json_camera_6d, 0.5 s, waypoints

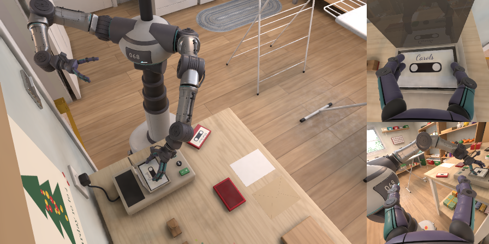R -334 -194 895, 99 16 -2, -16 87 -46, 83, tips 0 -50 96, 8 49 97, -8 49 97. L -108 163 835, -59 76 27, -44 -59 68, 69, tips 0 41 96, 8 -39 97, -8 -39 97. Camera 1707, 1 -58 -81
{"right": {"position": [-0.334, -0.194, 0.895], "rotation": [0.054, -0.459, -0.887, -0.157, 0.873, -0.462], "gripper": 0.083, "thumb": [0.000, -0.050, 0.096], "index": [0.008, 0.049, 0.097], "middle": [-0.008, 0.049, 0.097]}, "left": {"position": [-0.108, 0.163, 0.835], "rotation": [-0.675, -0.278, -0.684, -0.443, -0.589, 0.676], "gripper": 0.069, "thumb": [0.000, 0.041, 0.096], "index": [0.008, -0.039, 0.097], "middle": [-0.008, -0.039, 0.097]}}

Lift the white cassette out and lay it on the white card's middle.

{"right": {"position": [-0.334, -0.194, 0.895], "rotation": [0.055, -0.459, -0.887, -0.157, 0.873, -0.462], "gripper": 0.083, "thumb": [0.000, -0.050, 0.096], "index": [0.008, 0.049, 0.097], "middle": [-0.008, 0.049, 0.097]}, "left": {"position": [-0.105, 0.167, 0.832], "rotation": [-0.677, -0.278, -0.681, -0.442, -0.587, 0.679], "gripper": 0.069, "thumb": [0.000, 0.041, 0.096], "index": [0.008, -0.039, 0.097], "middle": [-0.008, -0.039, 0.097]}}
